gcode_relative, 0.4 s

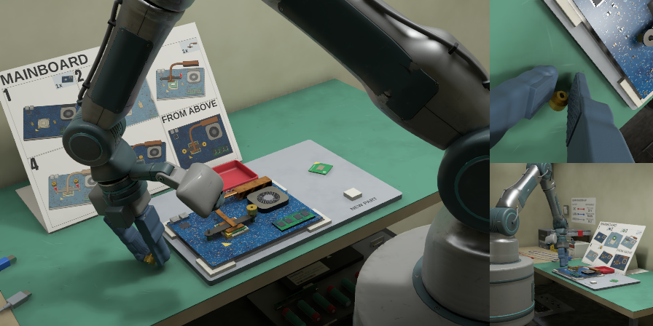R 379 368 26, 1 -27 -96, -63 -75 20, 16. Camera -554 439 710, 85 -20 -49, -26 -96 -5

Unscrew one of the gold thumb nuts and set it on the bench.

G91 G1 X-5.5 Y3.8 Z-3.4 A11.1 B16.1 C-2.6 S12.1
